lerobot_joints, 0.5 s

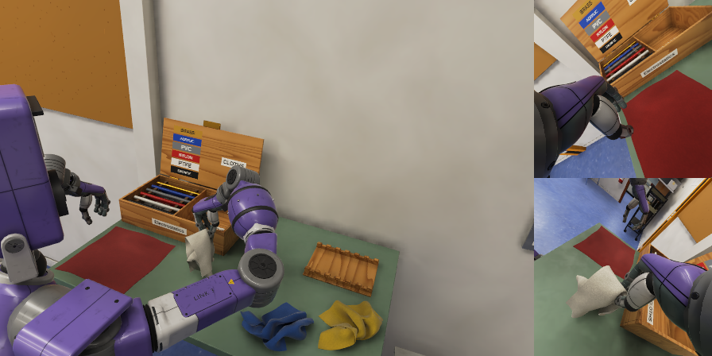R joints 123 38 -72 79 115 -82 -48, 556 -103 139, -1 0 -100, -1 100 0, 1, tips 15 34 124, 22 49 125, 4 50 126, -13 47 121. L joints 141 72 -92 129 72 -78 59, 482 242 130, 0 0 -100, -100 -1 0, 37, tips 15 -21 124, 21 -73 125, 4 -73 125, -13 -74 122. Torso joints 329. Base. Camera -201 -588 787, 83 33 -46, 40 -91 6
{"right_j1.pos": 122.7, "right_j2.pos": 38.3, "right_j3.pos": -72.4, "right_j4.pos": 79.4, "right_j5.pos": 114.5, "right_j6.pos": -82.4, "right_j7.pos": -47.7, "right_grip.pos": 1, "right_thumb_x.pos": 15.1, "right_thumb_y.pos": 33.8, "right_thumb_z.pos": 124.3, "right_index_x.pos": 21.8, "right_index_y.pos": 49.3, "right_index_z.pos": 125.2, "right_middle_x.pos": 3.7, "right_middle_y.pos": 50.4, "right_middle_z.pos": 125.7, "right_ring_x.pos": -12.6, "right_ring_y.pos": 46.9, "right_ring_z.pos": 121.3, "left_j1.pos": 140.6, "left_j2.pos": 72.2, "left_j3.pos": -92.4, "left_j4.pos": 128.9, "left_j5.pos": 71.9, "left_j6.pos": -78.2, "left_j7.pos": 59.4, "left_grip.pos": 39, "left_thumb_x.pos": 14.8, "left_thumb_y.pos": -20.5, "left_thumb_z.pos": 124.0, "left_index_x.pos": 20.9, "left_index_y.pos": -72.8, "left_index_z.pos": 125.0, "left_middle_x.pos": 3.9, "left_middle_y.pos": -73.2, "left_middle_z.pos": 125.2, "left_ring_x.pos": -12.6, "left_ring_y.pos": -73.7, "left_ring_z.pos": 121.6, "t1.pos": 329.4, "forward.pos": 0.0, "left.pos": 0.0, "turn_left.pos": 0.0}

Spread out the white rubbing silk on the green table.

{"right_j1.pos": 124.7, "right_j2.pos": 37.4, "right_j3.pos": -71.3, "right_j4.pos": 77.8, "right_j5.pos": 115.2, "right_j6.pos": -84.9, "right_j7.pos": -46.9, "right_grip.pos": 0, "right_thumb_x.pos": 15.9, "right_thumb_y.pos": 46.1, "right_thumb_z.pos": 120.4, "right_index_x.pos": 20.6, "right_index_y.pos": 42.3, "right_index_z.pos": 122.7, "right_middle_x.pos": 4.2, "right_middle_y.pos": 46.6, "right_middle_z.pos": 123.4, "right_ring_x.pos": -12.6, "right_ring_y.pos": 47.0, "right_ring_z.pos": 121.7, "left_j1.pos": 140.6, "left_j2.pos": 72.2, "left_j3.pos": -92.4, "left_j4.pos": 128.9, "left_j5.pos": 71.9, "left_j6.pos": -78.2, "left_j7.pos": 59.4, "left_grip.pos": 39, "left_thumb_x.pos": 14.9, "left_thumb_y.pos": -20.4, "left_thumb_z.pos": 124.0, "left_index_x.pos": 20.8, "left_index_y.pos": -72.8, "left_index_z.pos": 124.9, "left_middle_x.pos": 3.9, "left_middle_y.pos": -73.3, "left_middle_z.pos": 125.1, "left_ring_x.pos": -12.6, "left_ring_y.pos": -73.7, "left_ring_z.pos": 121.6, "t1.pos": 329.4, "forward.pos": 0.0, "left.pos": -0.1, "turn_left.pos": 0.0}
